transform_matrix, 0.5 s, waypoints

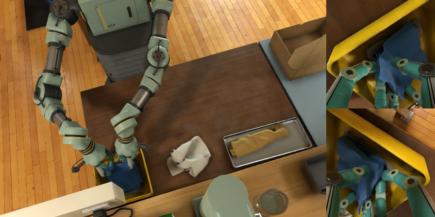R 683 -215 848, 34 20 -92, -94 7 -33, 16, tips 0 -29 146, 8 5 147, -9 5 147. L 683 -129 848, 33 -19 -92, 94 7 32, 16, tips 0 28 146, 9 -5 147, -9 -5 147. Base. Camera 1003 17 1953, -42 5 -91, 27 96 -7
right matrix: 0.004 -0.942 0.337 0.683 -0.978 0.066 0.198 -0.215 -0.208 -0.330 -0.921 0.848; gripper: 0.016; thumb: 0.000 -0.029 0.146; index: 0.008 0.005 0.147; middle: -0.009 0.005 0.147
left matrix: -0.004 0.943 0.332 0.683 0.980 0.070 -0.186 -0.129 -0.199 0.324 -0.925 0.848; gripper: 0.016; thumb: 0.000 0.028 0.146; index: 0.009 -0.005 0.147; middle: -0.009 -0.005 0.147
base: 0.000 0.000 0.000

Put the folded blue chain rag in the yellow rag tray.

right matrix: 0.005 -0.942 0.337 0.679 -0.978 0.066 0.198 -0.214 -0.208 -0.330 -0.921 0.851; index: 0.009 0.004 0.147
left matrix: -0.004 0.943 0.332 0.680 0.980 0.070 -0.186 -0.128 -0.199 0.324 -0.925 0.850; middle: -0.009 -0.005 0.146
